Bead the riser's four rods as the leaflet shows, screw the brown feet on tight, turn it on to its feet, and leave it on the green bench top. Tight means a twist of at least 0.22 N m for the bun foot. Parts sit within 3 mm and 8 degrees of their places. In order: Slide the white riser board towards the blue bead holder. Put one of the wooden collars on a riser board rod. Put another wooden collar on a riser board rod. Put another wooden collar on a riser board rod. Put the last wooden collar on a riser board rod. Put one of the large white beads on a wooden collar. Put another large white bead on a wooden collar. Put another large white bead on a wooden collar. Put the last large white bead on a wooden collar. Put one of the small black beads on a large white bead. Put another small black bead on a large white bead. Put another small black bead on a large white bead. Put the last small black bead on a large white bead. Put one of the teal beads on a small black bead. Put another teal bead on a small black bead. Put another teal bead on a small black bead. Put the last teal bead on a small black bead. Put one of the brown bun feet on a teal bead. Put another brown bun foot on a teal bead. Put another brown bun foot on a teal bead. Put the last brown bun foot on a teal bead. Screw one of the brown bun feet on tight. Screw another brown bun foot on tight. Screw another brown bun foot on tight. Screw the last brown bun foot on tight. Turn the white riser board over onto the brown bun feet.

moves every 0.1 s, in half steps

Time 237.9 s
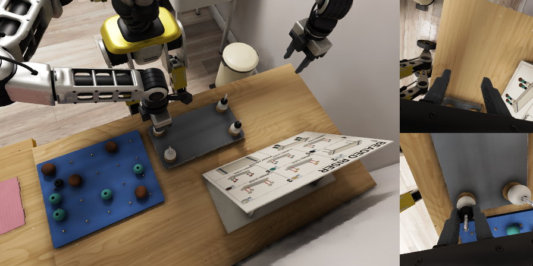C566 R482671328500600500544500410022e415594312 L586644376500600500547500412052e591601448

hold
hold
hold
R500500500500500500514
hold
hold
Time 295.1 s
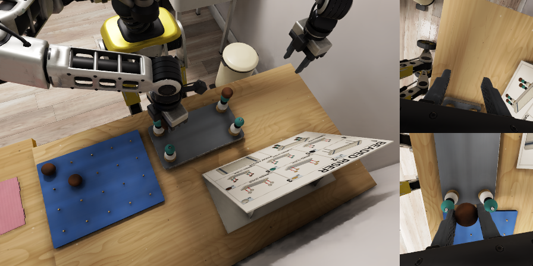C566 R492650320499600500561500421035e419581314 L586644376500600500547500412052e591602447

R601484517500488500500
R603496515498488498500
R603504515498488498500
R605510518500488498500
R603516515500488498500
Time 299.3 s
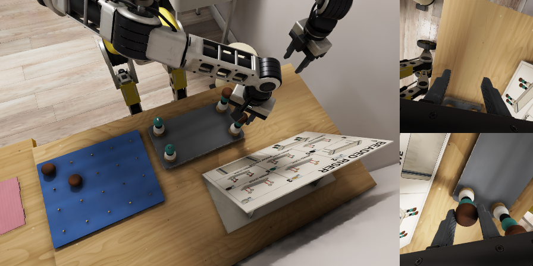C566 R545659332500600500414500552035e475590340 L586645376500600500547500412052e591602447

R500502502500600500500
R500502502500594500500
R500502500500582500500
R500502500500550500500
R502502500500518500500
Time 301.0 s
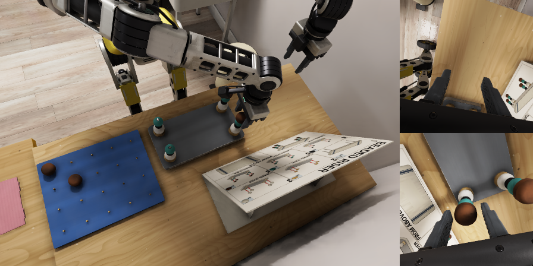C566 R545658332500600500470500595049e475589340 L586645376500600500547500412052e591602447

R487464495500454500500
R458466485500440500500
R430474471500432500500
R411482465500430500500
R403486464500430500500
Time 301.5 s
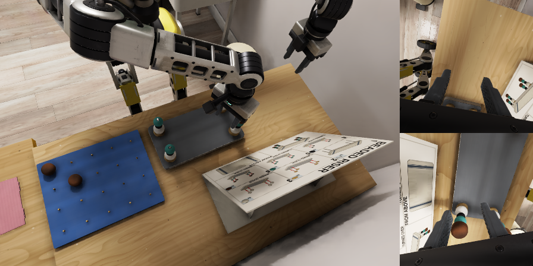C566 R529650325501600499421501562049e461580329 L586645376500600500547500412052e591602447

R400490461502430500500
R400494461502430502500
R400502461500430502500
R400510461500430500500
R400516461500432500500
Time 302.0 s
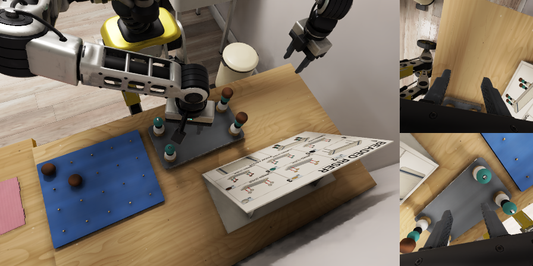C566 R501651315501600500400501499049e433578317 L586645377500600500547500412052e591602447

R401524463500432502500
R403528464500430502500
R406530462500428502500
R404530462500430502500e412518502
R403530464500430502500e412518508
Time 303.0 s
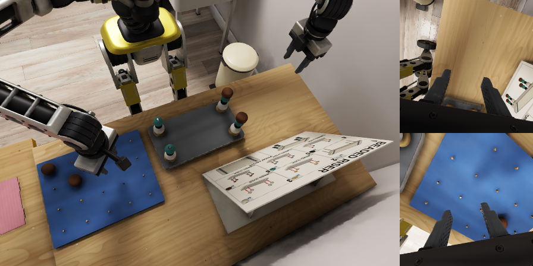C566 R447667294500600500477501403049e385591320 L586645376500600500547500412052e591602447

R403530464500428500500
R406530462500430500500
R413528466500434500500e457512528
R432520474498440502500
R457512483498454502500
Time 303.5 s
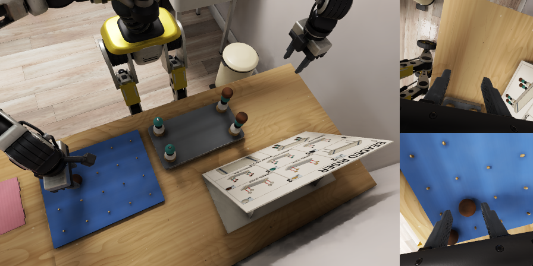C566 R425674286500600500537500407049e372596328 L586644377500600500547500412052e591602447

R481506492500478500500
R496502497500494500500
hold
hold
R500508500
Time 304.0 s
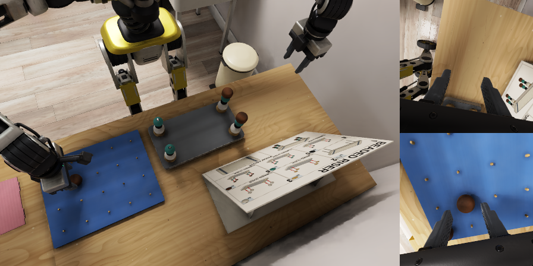C566 R424674285500600500543500410049e371596328 L586644377500600500547500412052e591602447

R500520500
R500534502
R500544502
R500538502
R500526500
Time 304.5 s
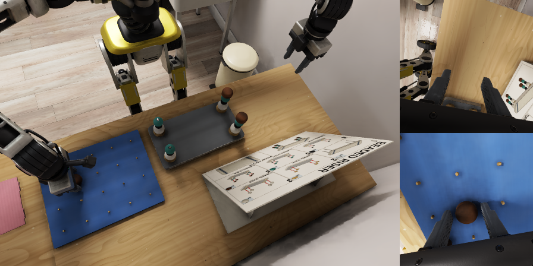C566 R424684286500600500543500409049e372599327 L586644376500600500547500412052e591602447

R500512500
hold
hold
R500500500500500500479
hold
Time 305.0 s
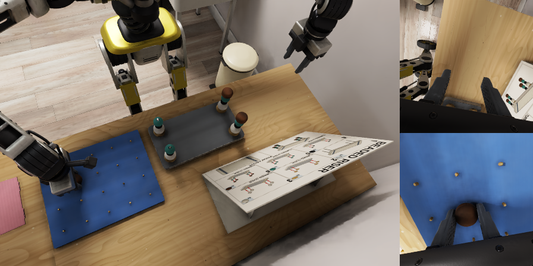C566 R424685286500600500543500410035e373599327 L586644376500600500547500412052e591602447

hold
hold
R500500500500500500492
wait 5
R500500498
hold
hold
hold
R498478500
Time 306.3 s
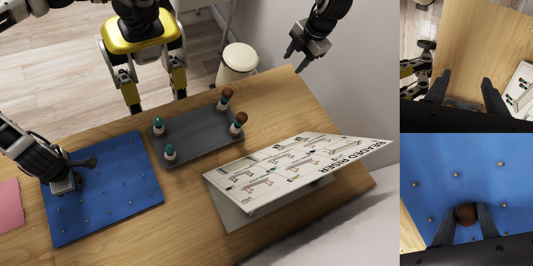C566 R424684285500600500543500410035e373599326 L586645376500600500547500412052e591602447

R502454502500498500500
R514430511500492500500
R532418521500484500500e499470504
R555434538502476500500
R575458552502472502500
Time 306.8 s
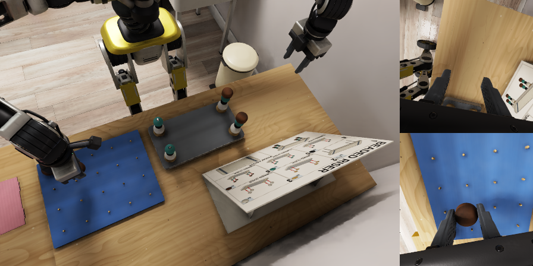C566 R433667292500600500555500417035e372594328 L586645377500600500547500412052e591602447

R584474558500470500500
R588478559500470500500
R587478561502472500500
R587478561502472498500e565474471
R586478559500470498500
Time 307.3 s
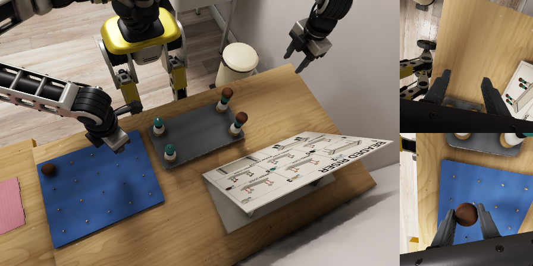C566 R457660308500600500576501435035e386588320 L586644376500600500547500412052e591602447

R586478559500470500500
R587478561500472500500
R584478558500472498500
R566484546500474498500
R544490532500480498500
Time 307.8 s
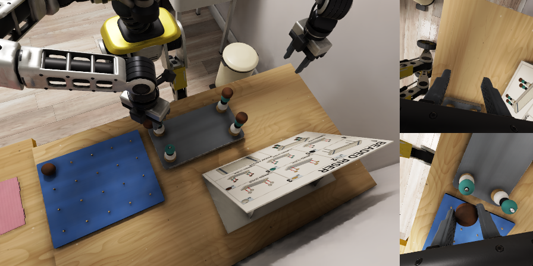C566 R478655323500600500590500457035e407584314 L586645377500600500547500412052e591602447

R523494515500488498500
hold
hold
hold
R506506511
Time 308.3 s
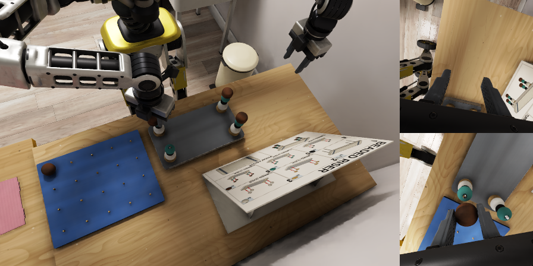C566 R480654324500600500592500460035e410583314 L586644376500600500547500412052e591602447

R510510520
R510514520500500502500e521498498
R505516513e516498499
R503518507
R502516502
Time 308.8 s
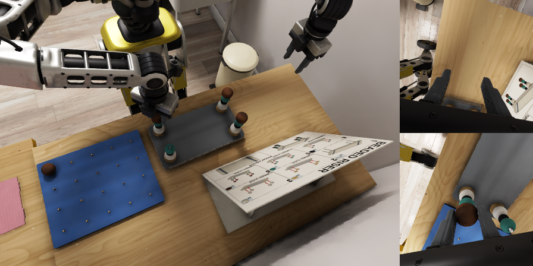C566 R482659328500600500592500460035e414584314 L586645377500600500547500412052e591602447

R500508500
hold
hold
R500504498500542500500
R500504498500584500500
R500504500500600500500e502490502
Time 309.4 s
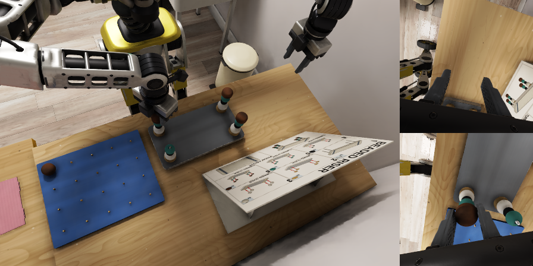C566 R482659328500600500575500434035e414584314 L586644377500600500547500412052e591602447

R500504500500602500500
R500504500500602500500
R500504500500602500500
R500504500500600500500e504488503
R500504500500600500500
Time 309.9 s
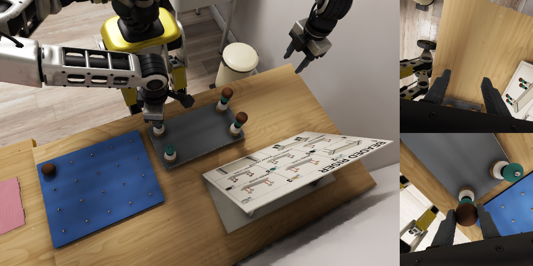C566 R482659328500600500490500400035e415581314 L586644376500600500547500412052e591602447

R500504500500602500500
R500504500500602500500
R500504500500602500500e505484505
R500504500500602500500
R500504500500602500500
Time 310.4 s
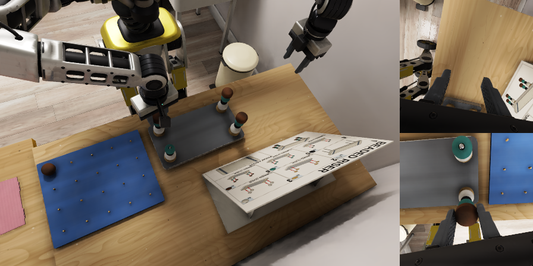C566 R482659328500600500413500451035e416578315 L586645377500600500547500412052e591602447

R500504502500602500500
R500504502500600500500
R500504502500600500500
R500504502500602502500e511482506
R500504500500600500500
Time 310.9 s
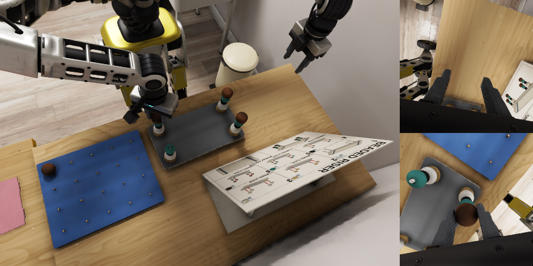C566 R481659328500600500409500542035e417574317 L586644376500600500547500412052e591602447

R500504500500596500500
R502504500502584500500
R502504500500550500500
R502504500500518500500
hold
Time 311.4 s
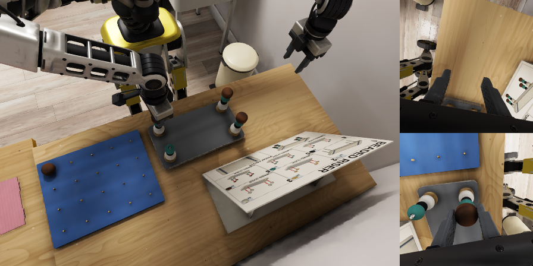C566 R481659328500600500448500585035e418572318 L586644377500600500547500412052e591602447

hold
R500500500
hold
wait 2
R500500500500500500514
R502502500
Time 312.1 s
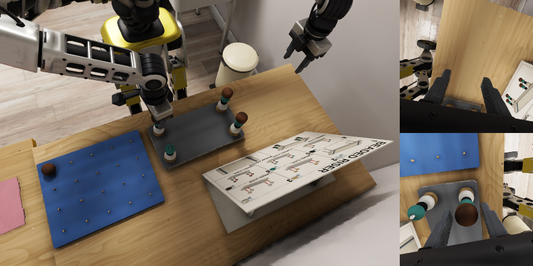C566 R481659328500600500448500585049e418572318 L586644377500600500547500412052e591602447

hold
hold
R500494500500492500500
R498476500500468500500
R489460496500444500500
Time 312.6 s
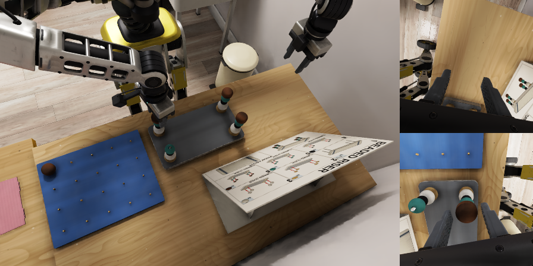C566 R481656328500600500435500576049e417571318 L586645376500600500547500412052e591602447

R468452485500428500500
R446458474500420500500
R423476466500416500500
R410496461500414500500
R406510460500414502500
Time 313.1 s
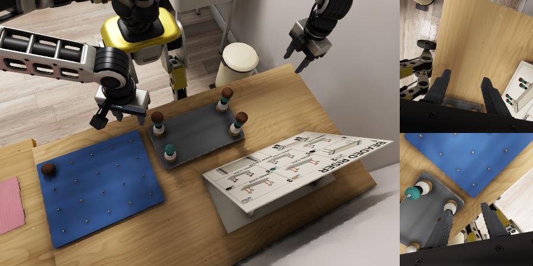C566 R463649319501600500400501508049e395575320 L586644376500600500547500412052e591602447

R408518460500416502500e413536525
R410526461500416502500e418536530
R412532461500416500500e426540534
R414538462500414500500e429548536
R414540462500414500500e433558539
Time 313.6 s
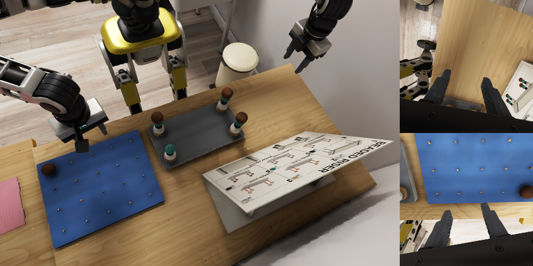C566 R438657309501600500425501434049e372587329 L586645377500600500547500412052e591602447

R414542462500416502500
R414542462500416502500
R416540462500414500500
R416540464500414500500
R416540464498414500500
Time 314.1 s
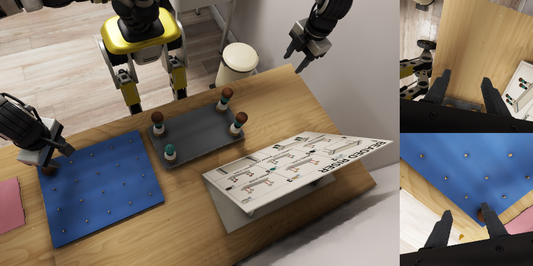C566 R414669298500600501495501400049e359598340 L586644376500600500547500412052e591602447

R423536466498418500500
R442528474500430500500
R462518484500446502500
R483508492498472502500
hold
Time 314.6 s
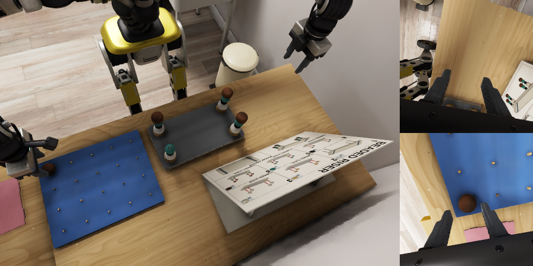C566 R403674293500600500542500409049e355601345 L586645377500600500547500412052e591602447

R500500500500500500500
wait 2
R502508500
R502520498
R500534498
R500544498
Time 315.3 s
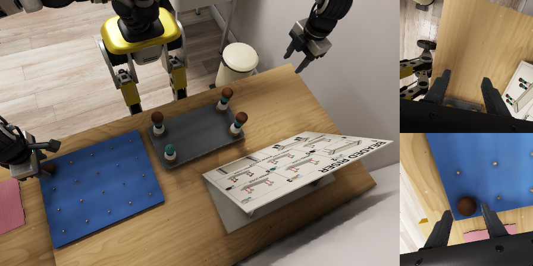C566 R403679293500600500542500409049e356601343 L586645376500600500547500412052e591602447

R500538498
R500526498
hold
R500504500
R500500500
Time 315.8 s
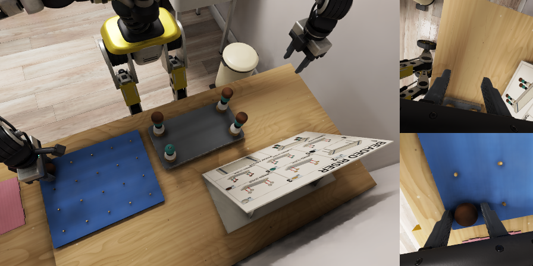C566 R403685293500600500542500409049e358601341 L586644376500600500547500412052e591602447

R500500500500500500479
hold
hold
hold
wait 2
R500480500500500500504
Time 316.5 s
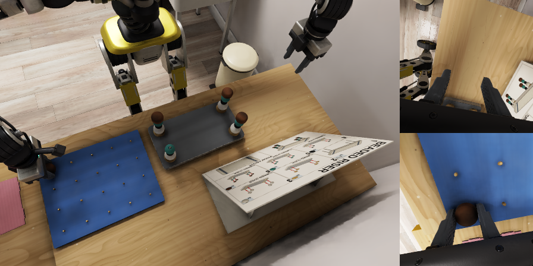C566 R403684293500600500542500409035e358601341 L586645376500600500547500412052e591602447

R502458500
R514434503500496500500
R532422505500492500500
R560436506502488500500
R586460510502488500500 L498500498500500500495
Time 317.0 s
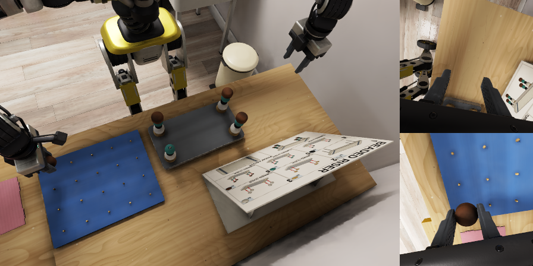C566 R413667294500600500548500412035e358599341 L586644377500600500547500412051e591602447

R598476512500486500500 L485502493
R600482513500486500500 L468504487
R602484511500488500500 L446506476
R602484511500488498500 L429508467
R600484511500486498500 L422510463
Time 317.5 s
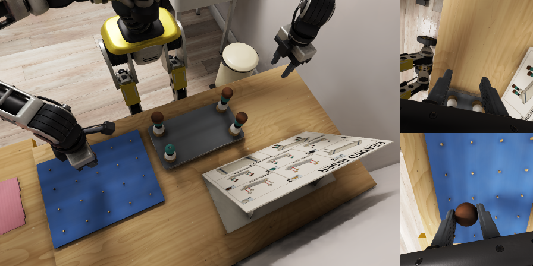C566 R441662297500600500558500419035e374594326 L573646370500600500547500412047e592603441

R600484511500486500500 L419510465
R601482513500486500500e582478460 L421508465
R600482512500486498500e585478466 L421508465
R600482511500488498500e583486472 L419508465
R600484511500488498500e588488478 L420508463
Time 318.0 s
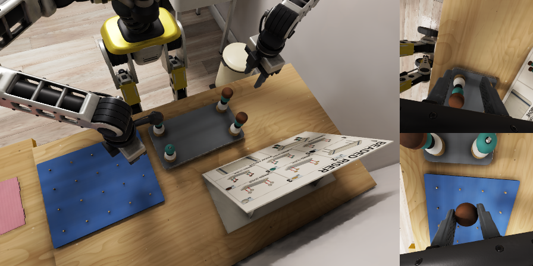C566 R469658300500600501568501427035e397589315 L551648361500600500547500412047e591605422

R600484513498486500500 L422508463
R596484512498486500500 L425508466e477500426
R576488510500488500500 L440508475e479500443
R552492507500490498500 L459506483e485498462
R526496503 L479502492e495500485
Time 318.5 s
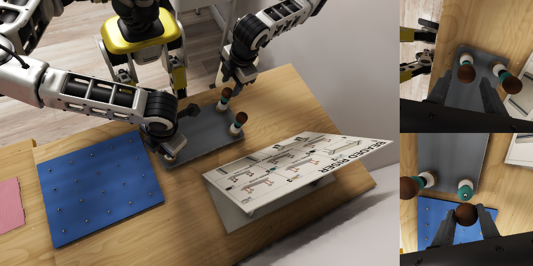C566 R489655303500600500576500435035e418587313 L535650354500600500547500412047e586605404

hold
hold
hold
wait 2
R507506508
R515510517
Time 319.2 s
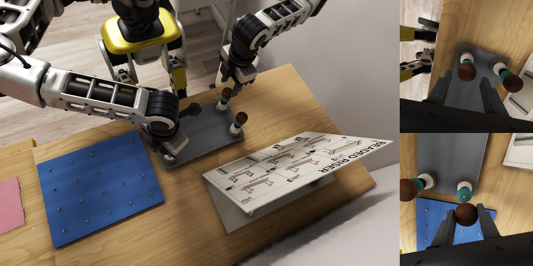C566 R490655303500600500576500435035e419588313 L535650354500600500547500412047e586605404

R515514517
R508518512
R503518505
R502514500
R500508500
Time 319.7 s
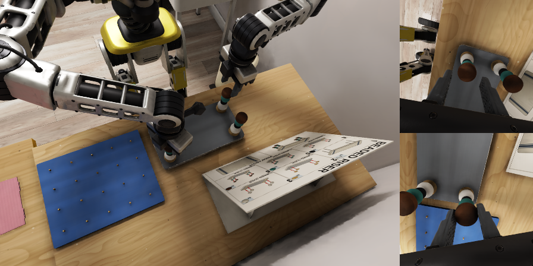C566 R492659306500600500576500435035e422589313 L535650354500600500547500412047e586605404

R500504500
hold
hold
R500504500500542500500
R500504500500584500500
R500504500500600500500
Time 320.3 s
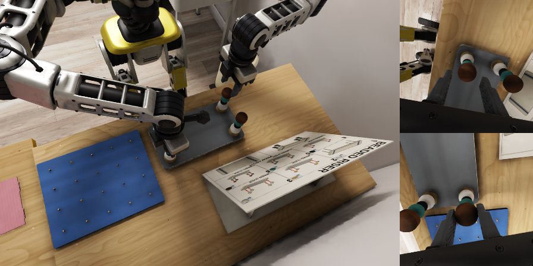C566 R492659306500600500544500410035e422589313 L535650354500600500547500412047e586605404

R500504500500602500500
R500504500500602500500e504486503 L500500498
R500504500500602500500
R500504500500602500500
R500504500500602500500
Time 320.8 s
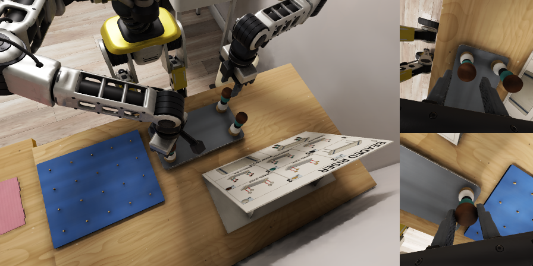C566 R492659306500600500452500412035e422586313 L535650354500600500547500412047e586605404

R500504500500600500500
R500504500500600500500e505488503
R500504500500602500500
R500504500500602500500
R500502500500602500500
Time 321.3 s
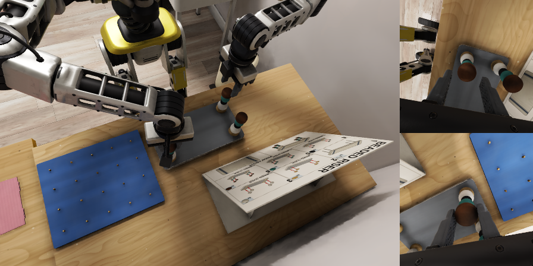C566 R492659306500600500401500488035e423583314 L535650354500600500547500412047e586605404

R500502500500602500500e507484506
R500502500500602500500
R500502500500600500500 L500500500
R500502500500600500500
R500502500500600500500
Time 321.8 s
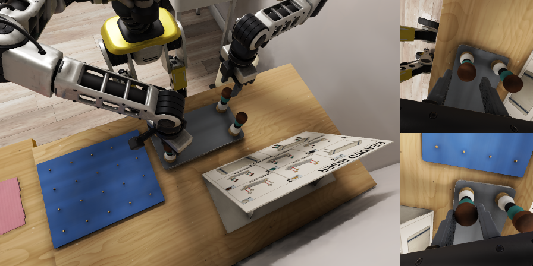C566 R492659306500600500433500575035e425580315 L535650354500600500547500412047e586605404

R500502500500594500500
R500502500500582500500e509484506
R500502500500550500500
hold
hold
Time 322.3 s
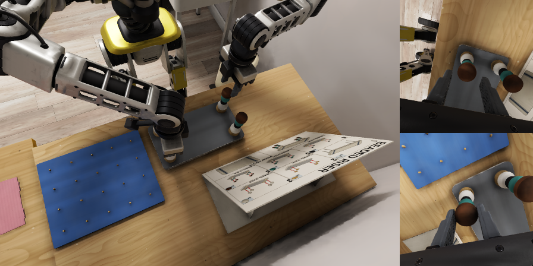C566 R492659306500600500477500597035e426577316 L535650354500600500547500412047e586605404

R500502500500500500500
hold
R500502500500500500514 L500502500
R500502500500498500513 L500518498
R500502500500490500500 L501534496
R500500500500450500500 L500540498
R500500500500408500500 L500536500
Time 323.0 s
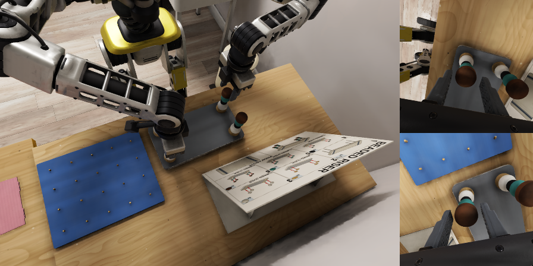C566 R492659306500600500461500592048e426578316 L535656353500600500547500412047e586608404

R500500500500388500500 L500522500
R500500500500384500500
R500500500500384500500
R500500500500384500500e495510497 L500500500
R500500500500384500500
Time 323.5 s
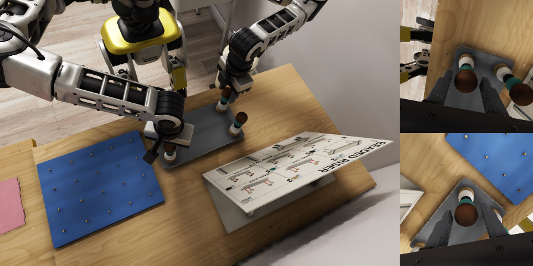C566 R492659306500600500400500509048e424582314 L535659353500600500547500412047e585609404

R500500500500384500500
R500500500500384500500
R500500498500384500500
R500500500500384500500
R500500500500384500500e498510498
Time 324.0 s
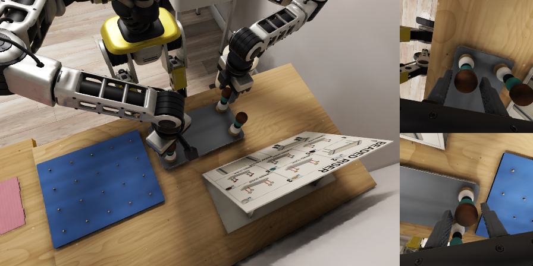C566 R492659306500600500447500415048e422587313 L535659353500600500547500412047e586609404

R500500500500384500500
R500500500500384500500
R500500500500384500500
R500500500500384500500e496504499
R500500500500384500500
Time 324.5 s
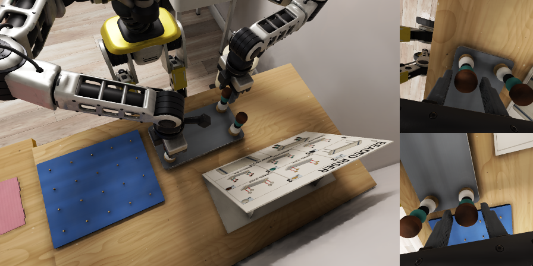C566 R492659306500600500552500415048e422589313 L535659353500600500547500412047e586609404

R500500500500384500500
R500502500500384500500
R500502500502384500500
R500500500500384500500e498502500
R500500500500386500500
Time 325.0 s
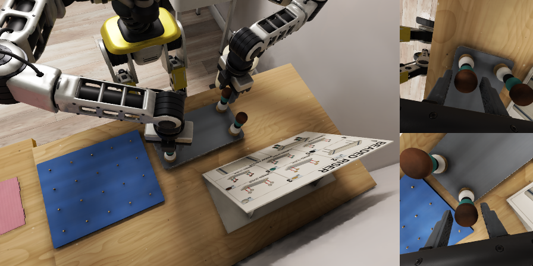C566 R492659306500600500600500509048e421592312 L535659353500600500547500412047e586609404

R500500500500384500500
R500500500500384500500
R500500500500384500500
R500500500500390500500
R500500500500426500500
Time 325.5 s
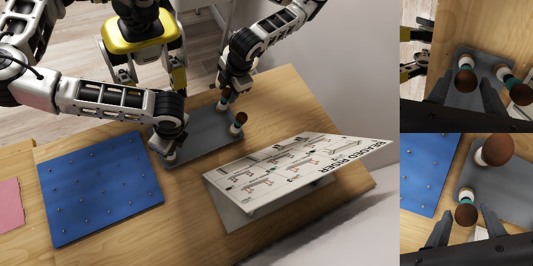C566 R492659306500600500539500592048e421594312 L535659353500600500547500412047e586609404

R500500500500464500477 L500500500500500500478
hold
R500500500500498500500
hold
R500500500500508500500 L500500500500508500500
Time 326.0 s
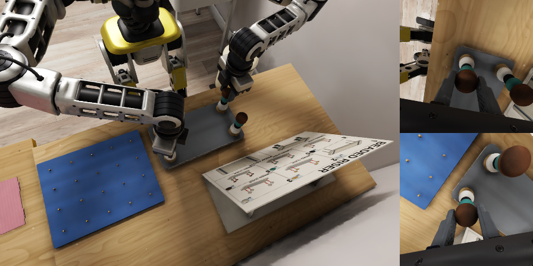C566 R492659306500600501524499597035e421594312 L535659353500600500547500412034e586609404

R500500500500546500500e504492501 L500500500500546500500
R500500500500588500500 L500500500500588500500
R500500500500608500500 L500500500500606500500
R500500500500610500500 L500500500500610500500
R500500500500610500500e506488501 L500500500500612500500
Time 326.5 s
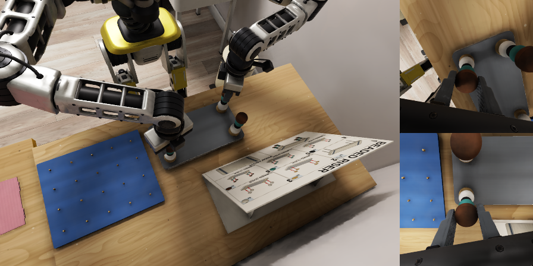C566 R492659306500600500584500554035e421593312 L535659353500600500473500404034e586609404

R500500500500610500500 L500500500500610500500
R500500500500610500500 L500500500500610500500
R500500500500612500500 L500500500500612500500
R500500500500612502500 L500500500500612500500e504490503
R500500500500610500500 L500500498500610500500
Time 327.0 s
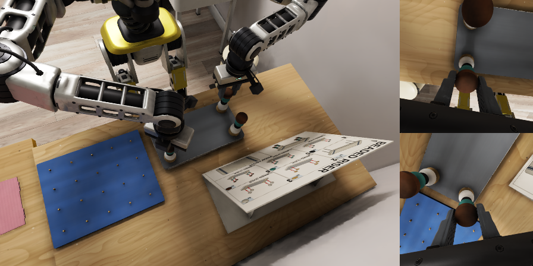C566 R492659306500600500588500453035e421591312 L535659353500600500403500476034e586608404

R500500500500610500500e504486503 L500500498500610500500
R500500500502610500500 L500500500500610500500
R500500500502610500500 L498500500500610500500
R500500500500612500500 L498500500500612500500
R500500500500612500500 L498500500500612500500
